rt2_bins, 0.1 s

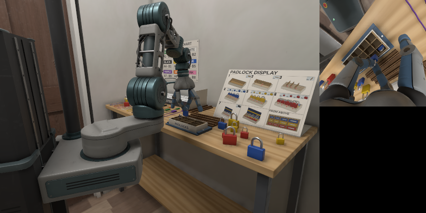R 458 269 912, 4 -8 -100, 92 39 0, 0, tips 0 -7 157, 98 0 156, 0 8 157, -97 0 156. Base. Camera 90 -571 1146, 26 94 -24, 96 -27 -4

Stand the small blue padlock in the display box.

0 128 128 128 128 128 128 255 128 129 127 128 128 128 128 127 127 128 128 128 128 128 128
